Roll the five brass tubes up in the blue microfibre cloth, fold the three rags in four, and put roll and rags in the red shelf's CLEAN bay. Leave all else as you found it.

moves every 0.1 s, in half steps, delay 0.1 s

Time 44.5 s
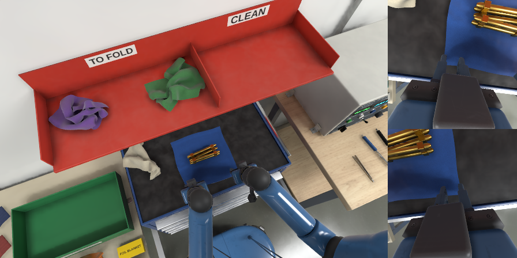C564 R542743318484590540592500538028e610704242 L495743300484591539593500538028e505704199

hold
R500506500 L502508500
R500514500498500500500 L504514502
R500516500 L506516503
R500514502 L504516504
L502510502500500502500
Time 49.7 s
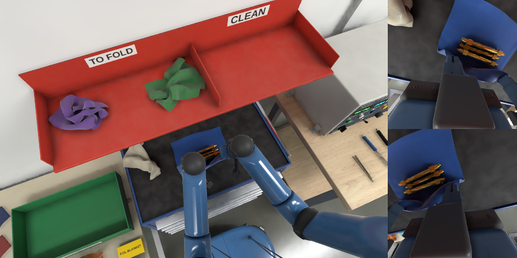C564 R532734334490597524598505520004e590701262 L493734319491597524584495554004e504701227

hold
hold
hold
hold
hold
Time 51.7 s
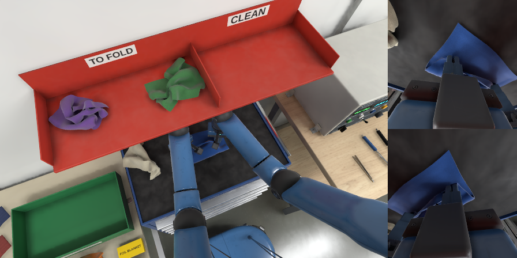C564 R524745353500600500600500495004e572686289 L485746338500600500568500573004e497686259

hold
hold
L500502500
R500502498500500500524 L500502500500500500524
hold
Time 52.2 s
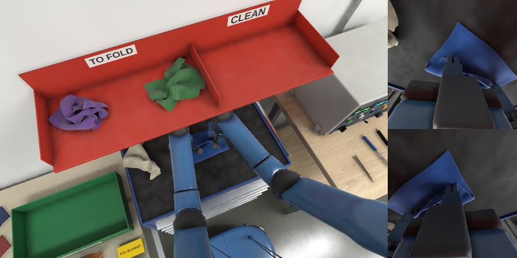C564 R524745353500600500600500494004e572686289 L485745338500600500568500573004e497686259

hold
hold
hold
hold
hold
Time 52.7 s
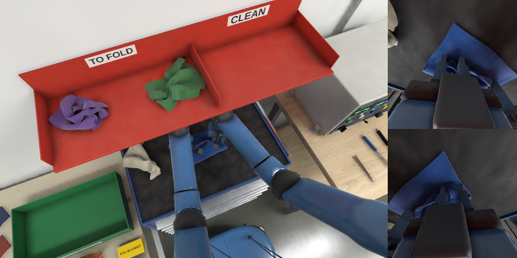C564 R525745353500600500600500494028e573686289 L485746338500600500568500573028e497686259

hold
hold
R503494506502492500500 L494492503502506502500
R503488514504484500500 L487486507504514502500
R502486520506478501500 L481484514506520503500
R500486526510474503500 L480484520509526505500
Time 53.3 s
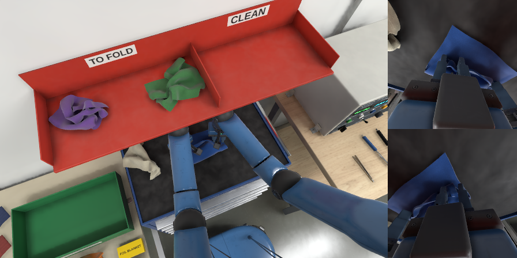C564 R525744354500600502600500500028e573686289 L484744338499600501572499570028e497686259

R499490528512472503500 L480490520511528507500
R497494528514472503500 L482494522513526509500
R497496528516474503500 L482496522513526509500
R497498528514476503500 L484498522511526509500
R496498522512478501500 L486498519511522507500
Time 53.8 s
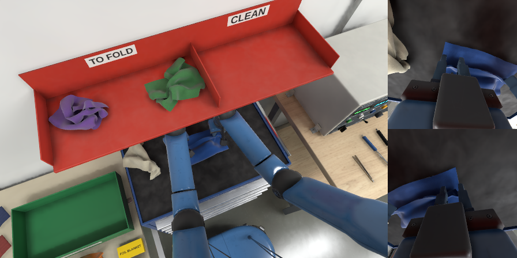C564 R524742362495599513596501526028e574687290 L478742344494599513587499549028e496686258

R497498516510484501500 L489498515509516505500
R499498508506492501500 L495500507504508504500
hold
hold
hold
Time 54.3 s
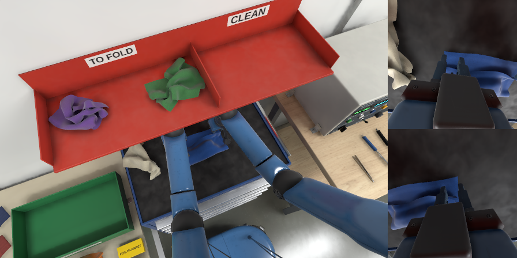C564 R524742366492598519592500538028e574687289 L476742348492598519593500538028e495687258

hold
hold
hold
R500500500
hold
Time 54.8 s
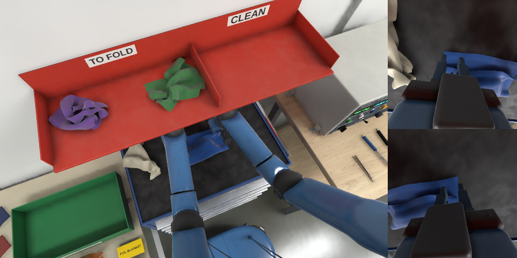C564 R524742366492598519592500538028e574687289 L476742348492598519592500538028e495687258

hold
hold
hold
hold
hold
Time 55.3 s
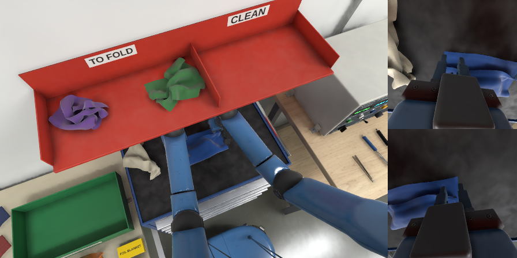C564 R524742366492598519593500538028e574687289 L476742348492598519592500538028e495687258

hold
hold
R498494500506500501532 L502492502506500501532
R494486501512500505500 L504486502514500505500
R490480501519500508500 L508482501521500508500
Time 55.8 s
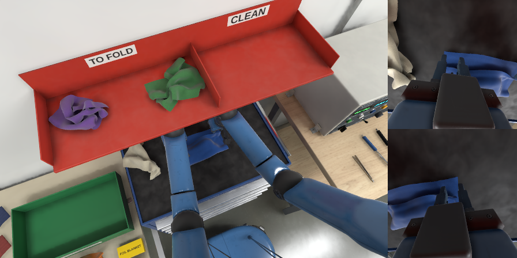C564 R523741366492597521593499538028e575687289 L476741348491597521592500538028e496687257

R490476499525500510500 L510478501525500510500
R489476493525500512500 L514476499525502510500
R487480485521500510500 L518480494521502508500
R488488473 L527488486
R487496463 L532496479
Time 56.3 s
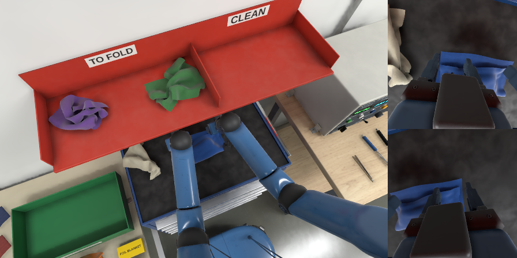C564 R520735365483590540593500538060e579694279 L479735348484590541593500537060e500694246

R489500465 L528500479498498500500
R491500471498500498500 L523500486
R497500484 L511500491
hold
hold
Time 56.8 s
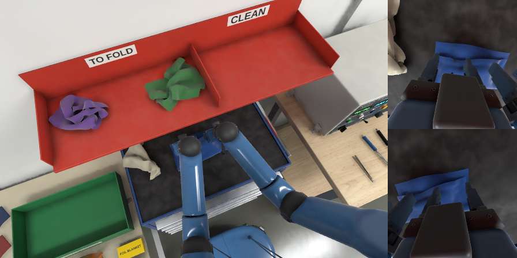C564 R518735357484590541593500538060e580696274 L486735343483590541592500538060e502697241

hold
hold
hold
hold
hold
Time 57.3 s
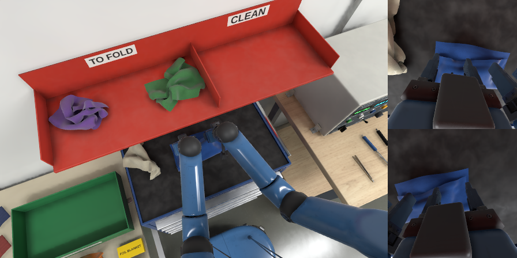C564 R518735357484590541593500538060e580696274 L486735343483590541592500538060e502697241

R498506500494500499500 L502506500494500497500
R498512500488500497500 L500512502488502495500
R498518502483500493500 L500518502483502493500
R498524502479500492500 L500524502479500490500
R500524502477500490500 L500526500477500490500
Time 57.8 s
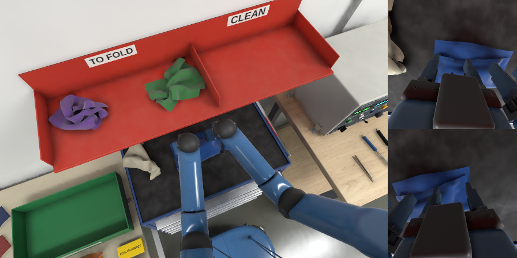C564 R518738357486593533593500538060e577694278 L486737343487593534593500537060e501695245

R502524500477500490500 L500524500475500490500
R502520496477500492500 L502522496475500490500
R501518492475500492500 L503520494477500490500
R505518490477500490500 L505518490479500492500
R507516485481500492500 L505514486481500494500
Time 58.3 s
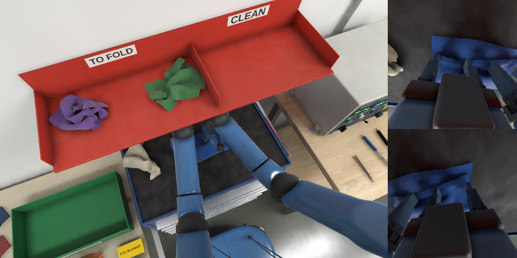C564 R518744357495599511593501538060e571686288 L486744343496599511593499537060e499688257

R509518483487500493500 L505510486488500495500
R507520485491500495500 L505508488492500497500
R507518489 L501506494494500499500
R505518493498500496500
hold
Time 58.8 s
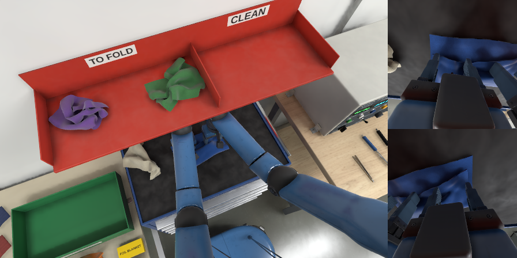C564 R519745354498600500593502537060e569683292 L488747340500600500593500538060e498685261

hold
R502510500506500495500 L498496502502500500500
R502504502510500495500 L498488502506500501500
R505496506514500497500 L494482505510502505500
R507490509518500500500 L491476507515502507500
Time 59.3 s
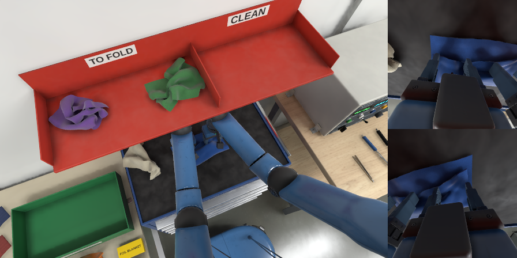C564 R519744354499600502593501537060e569684291 L487746340500600502592499538060e498686260

R509486513522500504500 L486478505519500508500
R511482513525500508500 L484480505523500510500
R513482513525500510500 L484482503525500510500
R513484513525500510500 L482482502523500510500
R511488511521500506500 L484486501519500508500
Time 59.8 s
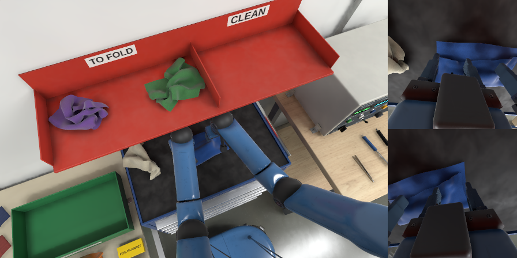C564 R521741357493598521593498537060e575691283 L484740342492597521593500537060e499692251

R507492509514500505500 L490490503514500505500
R503496506 L494496503508500503500
hold
hold
hold
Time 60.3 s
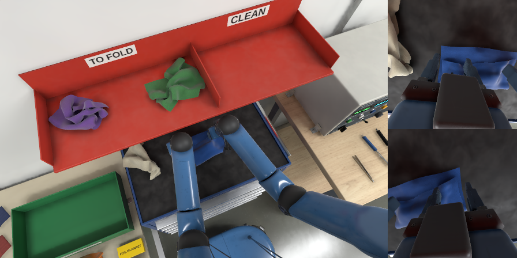C564 R523738359489594532593498537060e579694279 L481738342487594532593500537060e500695245

R496502500496496498494 L504502500496498496494
R492504501490494497500 L508506497490494495500
R486506501483494493500 L512510497483492491500
R480510502479492492500 L514514497479492490500
R480512502477490490494 L514516499477492488494
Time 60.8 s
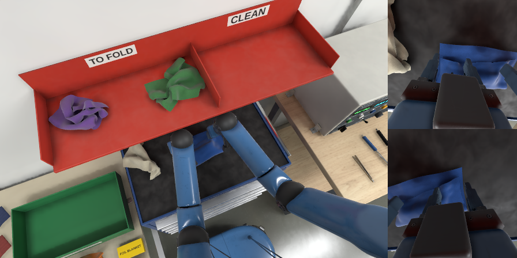C564 R521740359491597524591498540054e576691283 L483739341490597524591499541054e499693249

R486514501477492490500 L514518497477492488500
R492518501481496494494 L511520493479494492494
R496522498484498495500 L509522493483498493500
R500522496488500495500 L507520493488500495500
R500516498492500497500 L503516494492500497500
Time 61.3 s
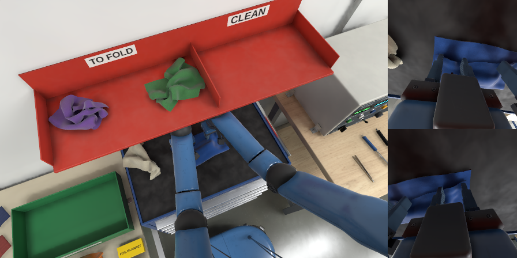C564 R517745360498600505589500546042e568681294 L486745341498600504589500546042e498686259

R500510498496500498500
L500502500
R500500500
hold
R500500500500500500496 L500500500500500500496
hold
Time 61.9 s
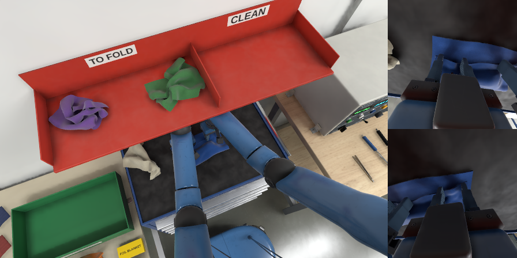C564 R518747360500600501589500546042e566678296 L487747340500600500589500546042e498685261

R500500500500500500496 L500500500500500500496
R500500500500500500496
L500500500500500500496
R500500500500500500496
hold
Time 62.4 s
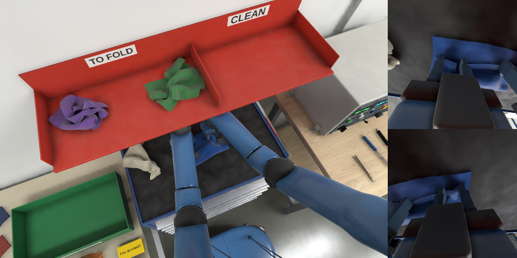C564 R517747360500600501589500546031e566678296 L487747340500600500589500546038e498685261

R500502500500500500496
L500500498500500500496
R500500500500500500496
L500500500500500500496
R502500500500500500496
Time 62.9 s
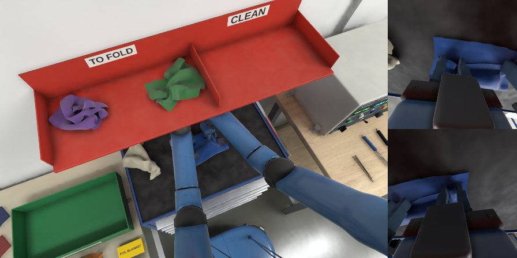C564 R517747360500600501589500546023e566678297 L487747340500600500589500546027e498685261

L500500500500500500496
R500502500500500500496
L500500500500500500496
R500500500500500500496
L500500500500500500496
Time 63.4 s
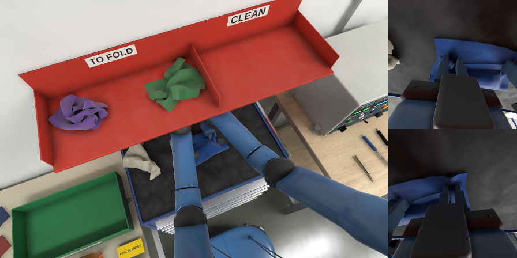C564 R517747360500600501589500546013e566678297 L486747340500600500589500546020e498685261

R500502500500500500496
L500500500500500500496
R500500500500500500497
L500500500500500500497
hold
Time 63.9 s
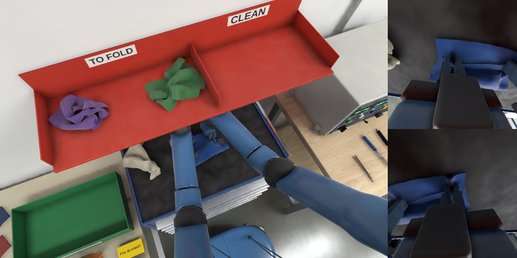C564 R517747360500600500589500546010e566678297 L486747340500600500589500546010e498685261

L500502500500500500497
hold
hold
hold
R502494500506500501500 L500494500506500501497
R502486500512500505500 L500486500510500505505
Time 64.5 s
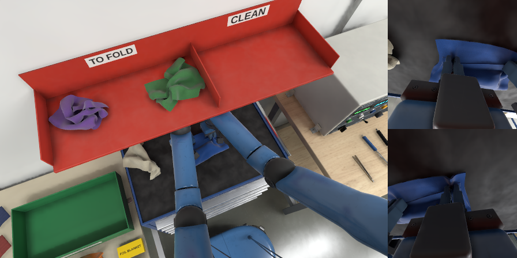C564 R517747360499600501589500546010e566678297 L486747340500600501589500546005e497685261

R502482498514500505500 L500482498513500507505
R502478496514500505500 L502480496515502507500
R502478496512500505500 L500480496515502507500
R502482498512500505500 L500480498512500505500
R502490500
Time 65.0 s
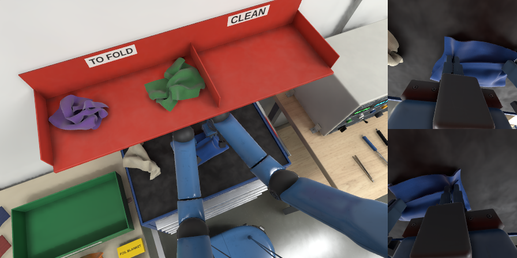C564 R518741359494599514589499546010e571685289 L487742339494599514589499545005e499690253

L500498500502500502500
hold
hold
hold
hold
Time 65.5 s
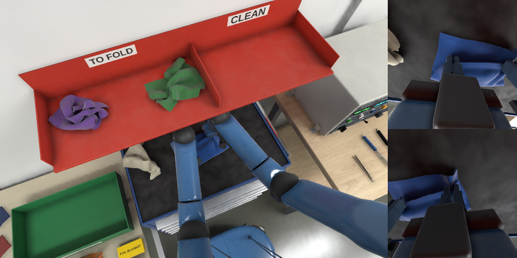C564 R518741359494599516589499546010e572687287 L487741340494598516589498545005e500691251

hold
hold
hold
hold
hold
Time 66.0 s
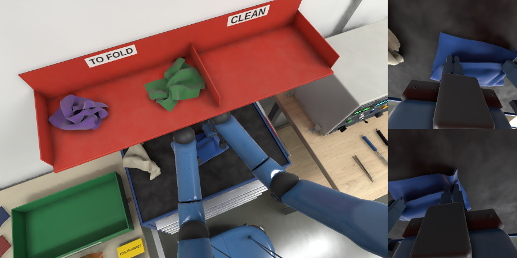C564 R518741359494599516589499546010e572687287 L487741340494598516589498545005e500691251

hold
R500498500502500500520
hold
hold
hold
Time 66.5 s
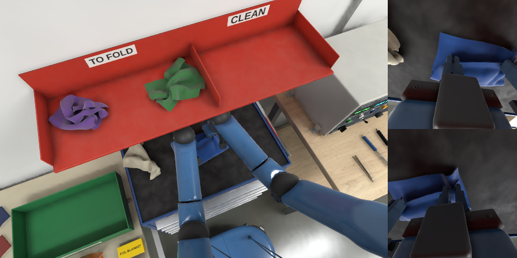C564 R518741359494598516589498546024e572687287 L487741339493598516589499545005e500691251

hold
hold
hold
hold
hold
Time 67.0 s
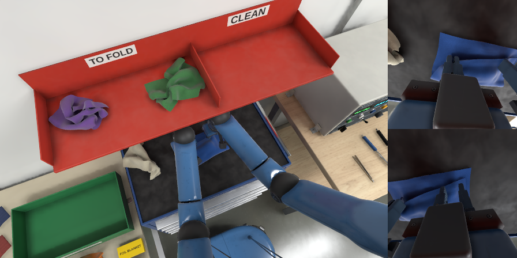C564 R518741359494598516589498546030e572687287 L487741340493599516589499545005e500691251

hold
hold
R502500500
R510498503500494500500 L500494498506502503500
R518496504502488500500 L501488494513506507500
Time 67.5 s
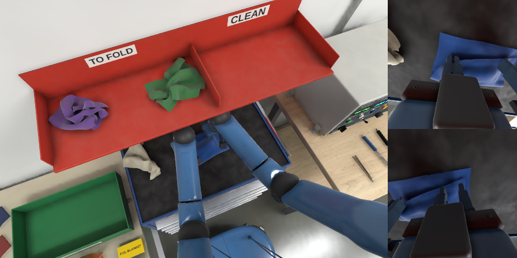C564 R518741359494598516589498546030e572687287 L487741340493598517589499545005e500691251

R527494506504484498500 L503482490519508510500
R533494507506480497500 L505476488521510512500
R537496507504476498500 L507476483517512511500
R538498503502472496500 L506478481513510509500
R538500499499472494500 L506480479509510507500
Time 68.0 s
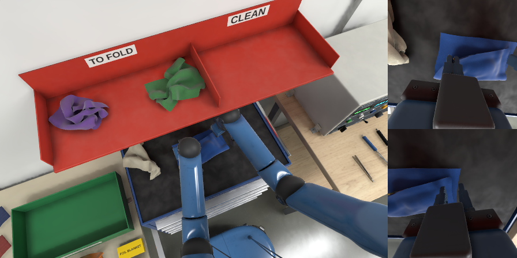C564 R527740361492598518578495562030e576690286 L488735336486593533593500537005e502697240

R538500499499472494500 L508480477503512508500
R538500499497470494500 L510480475501512506500
R538502497497470492500 L510482475503510506500
R538500497499470494500 L510482475503510506500
R540500496497470494500 L510480473501512506500
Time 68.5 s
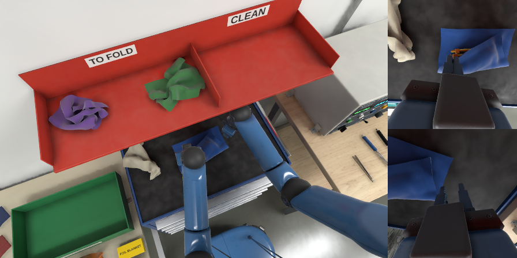C564 R537740361493599515557491582030e582692284 L490730330484591539596505527005e504700232

R538500495497470492500 L510484473501512506500
R534502495499472494500 L510488473501512506500
R525502492497472494500 L511496469501512508500
R519500488497470494500 L513504465501514508500
R517498484497470494500 L513508465499514506500
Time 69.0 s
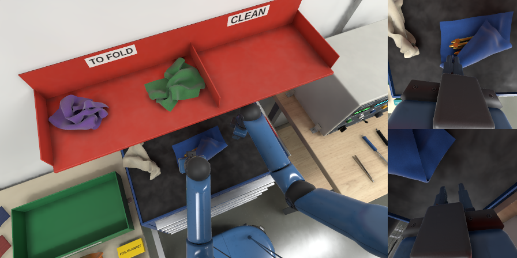C564 R546740359495599511530491595030e586694283 L493727322483589541598511516005e505702224

R517498484495470494500 L513508465499514506500
R515500485496470496500 L513508463499514508500
R515500485498472496500 L513510463499514508500
R511500487498472496500 L513514465499514506500
R507500487496470496500 L511522467497514506500
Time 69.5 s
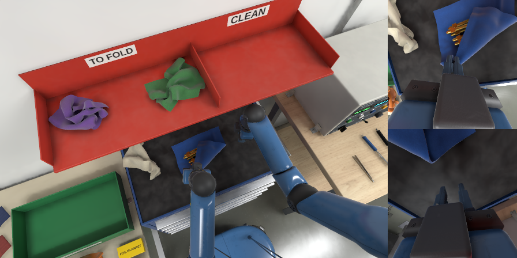C564 R550740355497600507502493600030e588695280 L497729312483589543598518502005e505704212

R503500488496470496500 L511532469495514507500
R499500488496470496500 L511538471494512505500
R497498488494470497500 L509542471494512505500
R495498488494472497500 L509542471494514505500
R497500490496476496500 L508534475494512503500
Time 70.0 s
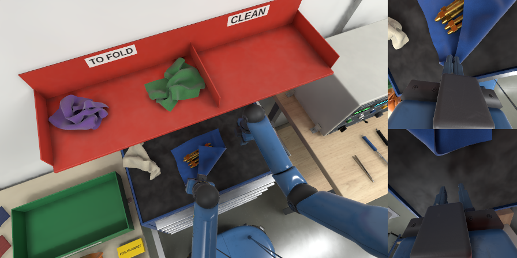C564 R551740352499600502473498596030e587695280 L500739303483590540597523488005e505704203

R497500492498482498500 L506524481496508502500
L503512490
R500500498500498500500 L502504496498502500500
R502500500
hold
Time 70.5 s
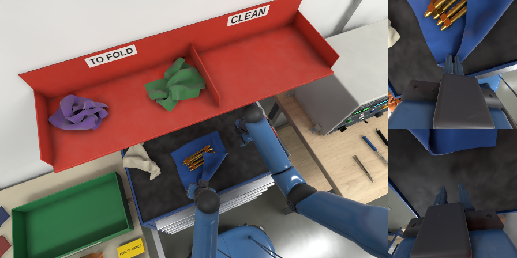C564 R550740350500600500462500593030e587695281 L501744300484591539595524482005e505704198

hold
hold
L500498500500500500523
hold
hold
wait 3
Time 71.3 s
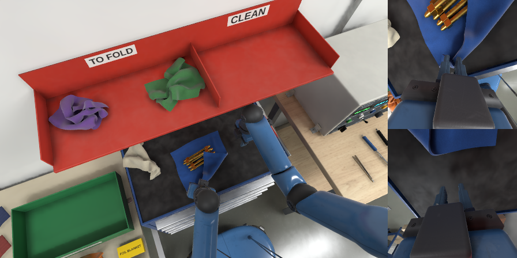C564 R550740350500600500462500593030e587695281 L501744300484591539595524483023e505704199

hold
hold
L496488502498494496500
L495476507495490494500
L493472517489488491500
L492476527483490489500
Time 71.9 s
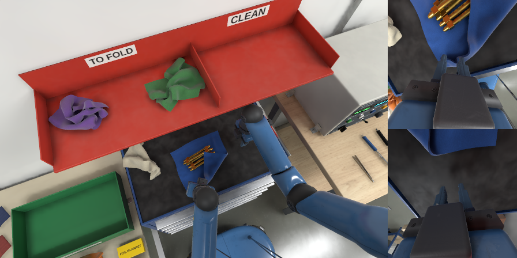C564 R550740350500600500462500593030e587695281 L500741301485592537597522486028e505704201

L496482541477494488500
L498490548475498488500
L498492542477500492500
L499494530483500493500
L499496516492500497500
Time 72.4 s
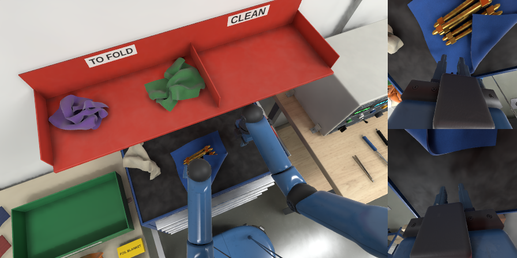C564 R550740351500600500462500593030e587695281 L499737311493598517599509488028e505702225

hold
hold
hold
hold
L502502500502508498500
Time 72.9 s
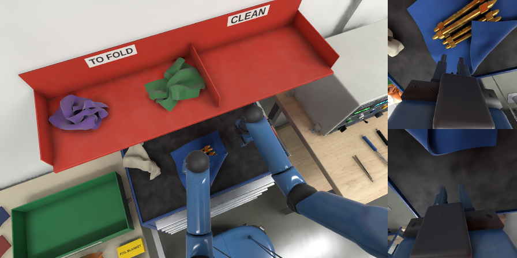C564 R550740350500600500462500593030e587695281 L499737313494599513599507487028e505701229

L504504500504516496500
L506506497505520493500
R502498500 L506506497507526491500
L506506497507530491500
L508508497507530491500
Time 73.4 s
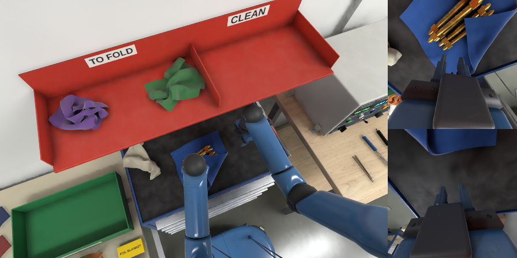C564 R550740351500600500462500593030e587695281 L500738313502598517596503472028e504702226

R502500500 L508508497507528491500
R502500502 L506508499509528491500
L506508497509528491500
R502498500 L508508495507530491500
R502498500 L508506495507530491500
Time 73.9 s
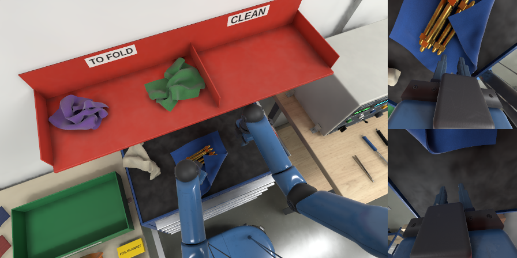C564 R551740351500600500462500593030e587695281 L502740312516596522584499446028e503702222

L508508497507528491500
L508510499507528489500
L510512501509528487500
L510512503509528487500
L512512503507526487500
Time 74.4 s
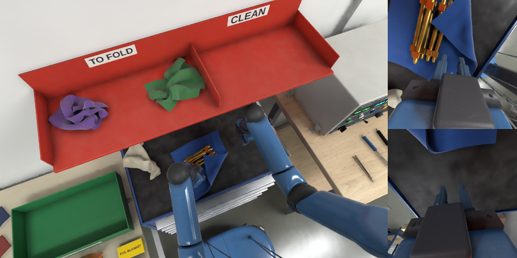C564 R551740351500600500462500593030e587695281 L504743312531592523566496425028e502703221

L522508504507522489500
R502500500 L533506505505520493500
L545504508503516494500
L553500509501512494500
R504500502 L555496507502508498500
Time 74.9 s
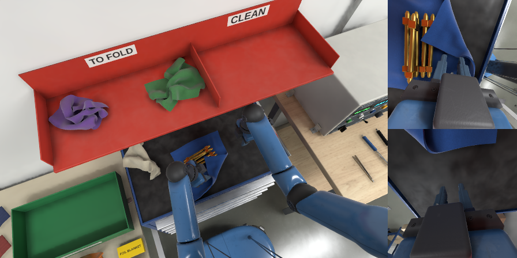C564 R551740351500600500462500593030e587695281 L512745314544587520548496412028e502702224

R509500505 L555494505502504500500
R511498507 L552494501
R513498507 L552492499
R513500507 L554492497500500498500
R513500507 L554492495
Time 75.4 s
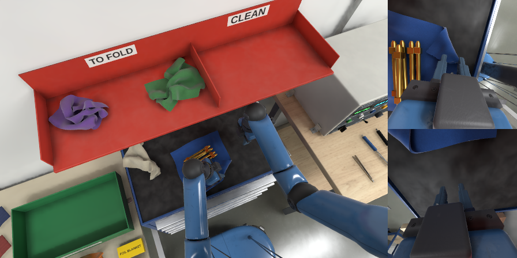C564 R553740352500600500462500593030e588695281 L527744315546587519545496411028e504702224

R511498507 L554490493
R509498505 L551490491
R507500505 L541492492
R504500504 L530496495
L516498497
